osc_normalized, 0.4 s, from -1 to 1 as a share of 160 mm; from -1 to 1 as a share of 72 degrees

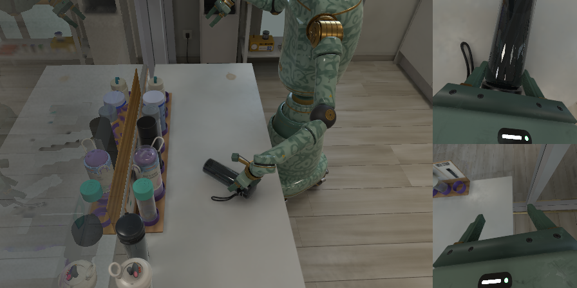R 479 -357 263, 69 12 -71, 17 -99 -1, 92. L 413 579 38, 37 -32 -87, -66 -75 0, 71. Base. Camera 563 1407 1074, -6 -71 -70, -100 6 2

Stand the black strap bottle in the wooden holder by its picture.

[0.000, 0.000, 0.000, 0.000, 0.000, 0.000, -0.67, 0.153, -0.238, 0.467, 0.018, -0.033, -0.051, -0.11, 0.000, 0.000, 0.000]
